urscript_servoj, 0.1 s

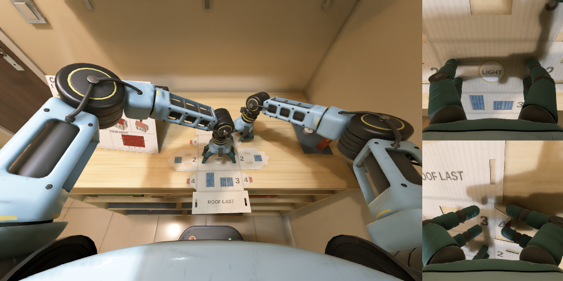R joints 80 31 -99 74 -83 64 -51, 543 -118 4, 0 25 -97, 0 -97 -25, 36, tips 19 -26 110, 19 26 111, -19 21 105, -19 -26 110. L joints 101 1 -123 86 -75 58 -12, 426 -33 14, 0 0 -100, 1 -100 0, 112, tips 19 66 131, 19 -66 131, -19 -66 131, -19 67 131. Torso joints 664. Base. Head 0 54. Camera 124 0 555, 59 0 -81, 0 -100 0
servoj([1.3890, 0.5492, -1.7228, 1.2900, -1.4514, 1.1236, -0.8834]) # right
rq_move(173) # right
set_thumb([0.019, -0.026, 0.110]) # right
set_index([0.019, 0.026, 0.111]) # right
set_middle([-0.019, 0.021, 0.105]) # right
set_ring([-0.019, -0.026, 0.110]) # right
servoj([1.7556, 0.0160, -2.1547, 1.5004, -1.3090, 1.0195, -0.2082]) # left
rq_move(0) # left
set_thumb([0.019, 0.066, 0.131]) # left
set_index([0.019, -0.066, 0.131]) # left
set_middle([-0.019, -0.066, 0.131]) # left
set_ring([-0.019, 0.067, 0.131]) # left
set_torso([0.664])
set_base([0.000, 0.000, 0.0000])
set_head([-0.0007, 0.9411])

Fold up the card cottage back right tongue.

servoj([1.3826, 0.5423, -1.7223, 1.2786, -1.4508, 1.1180, -0.8871]) # right
rq_move(172) # right
set_index([0.019, 0.027, 0.111]) # right
set_middle([-0.019, 0.025, 0.109]) # right
servoj([1.7381, 0.0117, -2.1624, 1.4873, -1.3154, 1.0075, -0.2210]) # left
rq_move(26) # left
set_thumb([0.019, 0.065, 0.131]) # left
set_index([0.019, -0.059, 0.134]) # left
set_middle([-0.019, -0.060, 0.133]) # left
set_ring([-0.019, 0.064, 0.132]) # left
set_torso([0.663])
